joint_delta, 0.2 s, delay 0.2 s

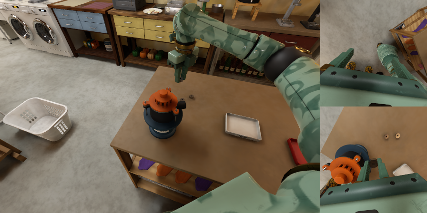R joints 83 46 -69 88 126 -127 -110, 522 -291 225, 0 0 -100, 25 -97 0, 23. L joints 131 71 -106 104 154 -132 82, 404 402 358, 0 0 -100, 0 -100 0, 110. Torso joints 388. Base. Head -23 48. Camera 122 -30 573, 61 -26 -74, -39 -92 0

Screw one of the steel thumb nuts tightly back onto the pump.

R499435543512551408223477 B500500500
